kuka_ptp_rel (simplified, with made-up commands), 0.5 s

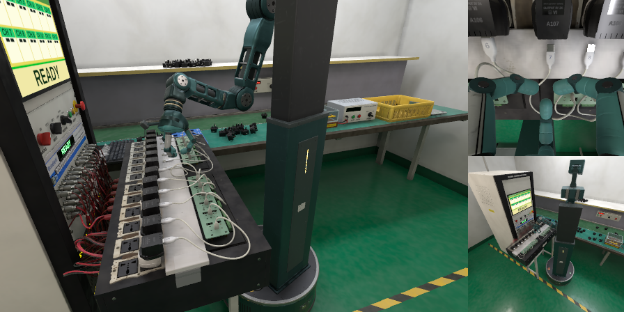R joints -84 12 102 28 -85 140, 73 412 187, 0 0 -100, 63 -77 0, 23, tips 0 -20 136, 17 10 136, -17 10 137. Torso joints 791. Base. Camera -684 745 540, 72 -56 -41, -62 -79 -2

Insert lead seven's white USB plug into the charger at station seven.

PTP_REL {A1 1.00, A2 -0.17, A3 -0.80, A4 0.54, A5 0.45, A6 -1.26}
